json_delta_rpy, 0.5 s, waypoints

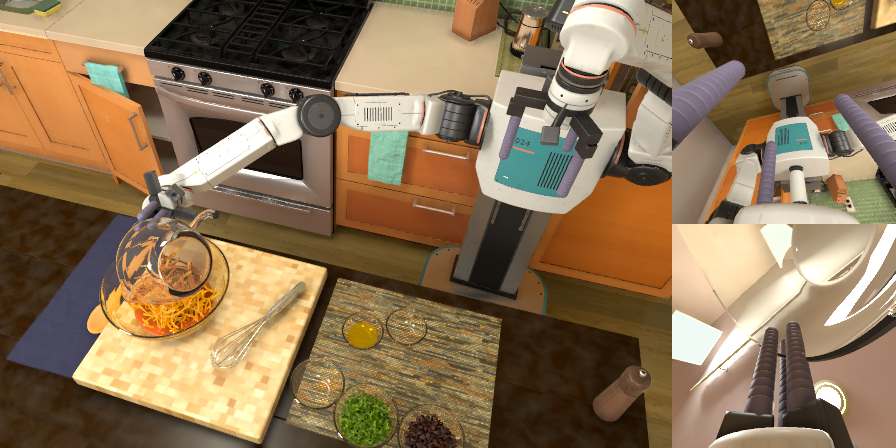R 736 -737 322, 80 33 51, -21 93 -29, 12. L 513 -50 509, 0 0 -100, 0 -100 0, 116. Camera 1237 -159 1094, -62 -22 -76, -34 94 0

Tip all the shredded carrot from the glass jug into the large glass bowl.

{"right": {"position": {"x": -2.7, "y": -9.9, "z": 2.2}, "rotation": {"roll": 4.6, "pitch": -1.3, "yaw": 0.0}, "grip": 0.00}, "left": {"position": {"x": -0.5, "y": 0.4, "z": 0.2}, "rotation": {"roll": -0.1, "pitch": -0.1, "yaw": 0.0}}}
